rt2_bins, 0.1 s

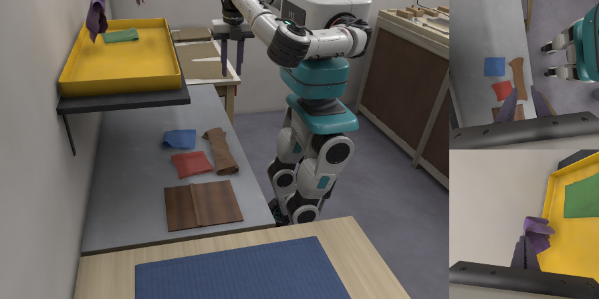R 767 -74 533, 87 -2 -49, -49 1 -87, 2. L 380 93 314, 0 -7 -100, -100 2 0, 36. Base. Camera 657 1172 756, -19 -80 -56, -97 22 1

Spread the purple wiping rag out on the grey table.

0 132 128 125 128 126 128 255 128 128 128 128 128 128 183 128 128 128
